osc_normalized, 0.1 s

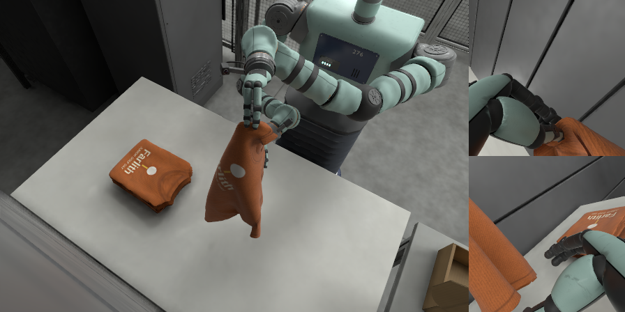R 475 -101 172, 88 39 -28, 40 -92 -1, 72, tips 13 -3 104, 18 82 105, 3 82 105. L 607 -56 551, 75 38 -54, -48 -25 -84, 0, tips 11 -30 105, 18 -41 105, 2 -44 107. Base. Camera 948 108 1028, -46 -27 -85, -52 85 2

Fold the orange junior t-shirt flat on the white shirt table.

[0.005, 0.016, 0.001, -0.015, 0.033, -0.032, -0.88, 0.000, 0.000, 0.000, 0.000, 0.000, 0.000, 0.000, 0.000, 0.000, 0.000, 0.000, 0.000, 0.000, 0.000, 0.000, 1.00, 0.000, 0.000, 0.000, 0.000, 0.000, 0.000, 0.000, 0.000, 0.000, 0.000, 0.000, 0.000]
